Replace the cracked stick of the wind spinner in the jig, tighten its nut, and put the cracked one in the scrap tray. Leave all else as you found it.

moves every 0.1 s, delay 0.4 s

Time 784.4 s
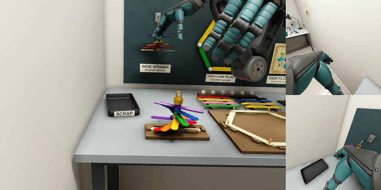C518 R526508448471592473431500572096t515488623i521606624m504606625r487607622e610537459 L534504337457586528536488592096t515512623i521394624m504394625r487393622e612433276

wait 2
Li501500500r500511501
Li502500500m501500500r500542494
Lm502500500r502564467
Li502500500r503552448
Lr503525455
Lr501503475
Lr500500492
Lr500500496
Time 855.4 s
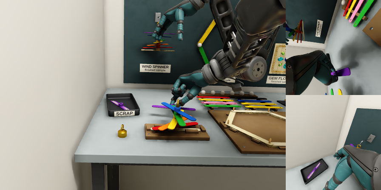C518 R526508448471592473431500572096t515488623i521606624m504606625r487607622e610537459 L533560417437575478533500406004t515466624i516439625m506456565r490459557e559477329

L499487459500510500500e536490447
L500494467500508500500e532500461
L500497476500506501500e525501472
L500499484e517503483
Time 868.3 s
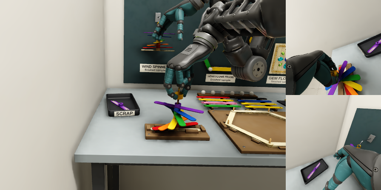C518 R526508448471592473431500572096t515488623i521606624m504606625r487607622e610537459 L530544390500600500589500545018t515471624i523438625m506437625r490457555e569489312

L500502500
Lt500489497m500505498
hold
Lt500490497i499505499
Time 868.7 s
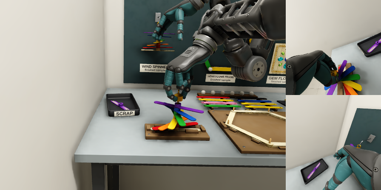C518 R526508448471592473431500572096t515488623i521606624m504606625r487607622e610537459 L530546390500600500589500545018t515470624i523438625m506437625r490457555e570490312

L500500500499501500500m501504498
L501502499499506500500t501491497
L502503498500513500500
L502503498500524500500t501491498
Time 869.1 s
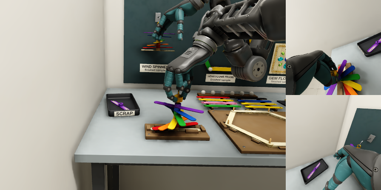C518 R526508448471592473431500572096t515488623i521606624m504606625r487607622e610537459 L530546390500600500589500545018t515470624i523438625m506437625r490457555e570490312

L501501499500535500500t501489497i499506498m499505498e513483471
L500500499501545500500t500487497i499507498m499506498
L500500499501551500500e521475464
L500500498501552500500t500487496
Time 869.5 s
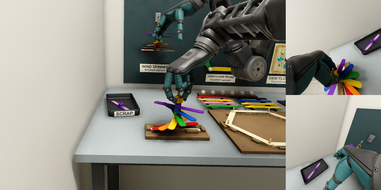C518 R526508448471592473431500572096t515488623i521606624m504606625r487607622e610537459 L531547390500600500594500534019t515471624i523438626m507436625r490457555e571489310

L500501499500551499500t500488496i499506498
L500501499501545499500t500489497m500504498e505474489
L500501500501539500500
L500500499501534500500e494474501
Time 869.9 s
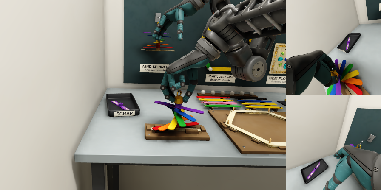C518 R526508448471592472431500572096t515488623i521606624m504606625r487607622e610537459 L531547389500600499596500471018t516470624i523438625m506437625r490457555e577481297

L499500499500533499500t500487496i499507498m500505498
L499500499500532499500t500489497i499506498m501505499
L499500500500531500500t500487496i499507498
L499501500500531500500m500506498
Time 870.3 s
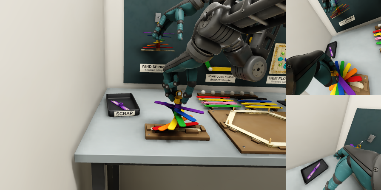C518 R526508448471592472431500572096t515488623i521606624m504606625r487607622e610537459 L531547389500600499561500421018t516470624i523438625m506437625r490457555e579471291

L499501500500535500500e491513511
L499500500501541500500m500505498
L499500500501546500500t499488497e482513523
L499500500500551500500
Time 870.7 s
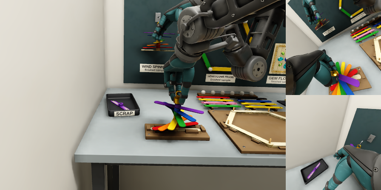C518 R526508448471592473431500572096t515488623i521606624m504606625r487607622e610537459 L531547389500600499522499402018t516470624i523438625m507437625r490457555e576465293

L499500501500554500500
L499501501500556500500e473507545
L499501501499557500500t499489497i499506498
L499500500499557500500t499490497m500505499e477497548
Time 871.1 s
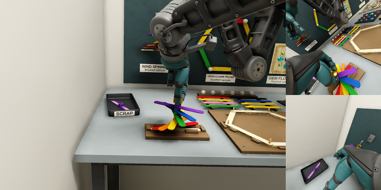C518 R526508448471592473431500572096t515488623i521606624m504606625r487607622e610537459 L530547389500600500465500406018t516470624i524438625m506437625r490457555e572471299

L500500500499555500500
L499500500499552500500
L500500500499545500500t499494499i499504499m500503499e490493531
L500500500499533501500t500498500i500501500m500501500
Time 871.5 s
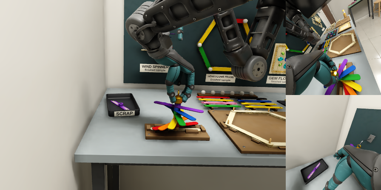C518 R526508447471592473431500572096t515488623i521606624m504606625r487607622e610537459 L530547390500600501409500458018t516470624i524438625m507436625r490457555e562474316

L499500499499521501500t500501500i500498500m500498500
Lt500503500i500496500m500496500
Lt500507500i500492500m500493500r500501501
L500500500t500508500i500491500m500492500r500502505
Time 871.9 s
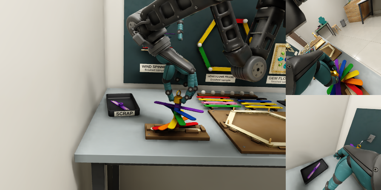C518 R526508448471592473431500572096t515488623i521606624m504606625r487607622e610537459 L530547390501600501403500524019t515471624i524438625m507436626r490457555e557472332

Lt500505500i500494500m500495500r500503506
Li500498500m500499500r500502508
L500500500500499500500
L500500500500492500500r500500504
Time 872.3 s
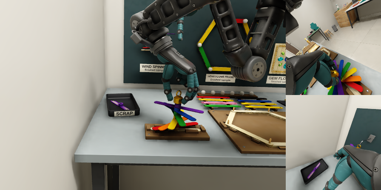C518 R526508448471592473431500572096t515488623i521606624m504606625r487607622e610537459 L530547390500600500407500536029t515475624i524432626m507431626r490457556e556471335

L500501500500483500500
L501501500500471500500
L501500499500460500500e508504474
L500500499500452500500
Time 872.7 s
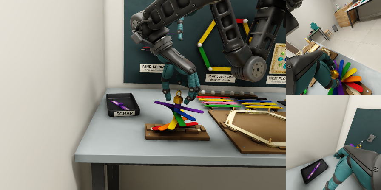C518 R526508448471592473431500572096t515488623i521606624m504606625r487607622e610537459 L530547390500600500406500535036t515479624i524428626m507428626r490460564e556471335

L500500499500447500500e516501459
L501501499500445500500
L500499499500445500500e523499455
L500500499501445500500
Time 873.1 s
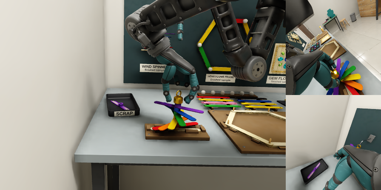C518 R526508448471592472431500572096t515488623i521606624m504606625r487607622e610537459 L530547390500600500400500490036t515479624i524428626m507428626r490460566e558473328

L500500500501446500500e526492460
L501500500500449500500
L501499500500452501500e518477474
L501500500500459501500
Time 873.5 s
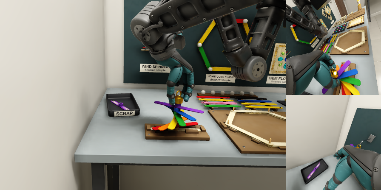C518 R526508448471592472431500572096t515488623i521606624m504606625r487607622e610537459 L530547389500600499435499424036t515479624i524428626m507428626r490460566e565474311

L501500500501466500500e506477491
L501500500501470500500
Re501500500 L501500501500471500500e505494495
L501500501500471499500e510516491
